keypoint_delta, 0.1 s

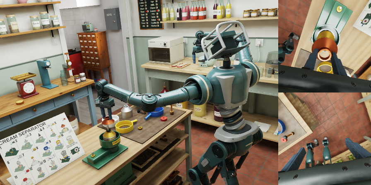R 454 472 1895, 0 100 0, 87 0 49, 110. L -256 624 1302, 2 100 2, -88 1 47, 37. Base. Camera 870, -3 35 94, 100 10 0

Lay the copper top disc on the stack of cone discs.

R500500500 L495505496506500495491500503 B500500500
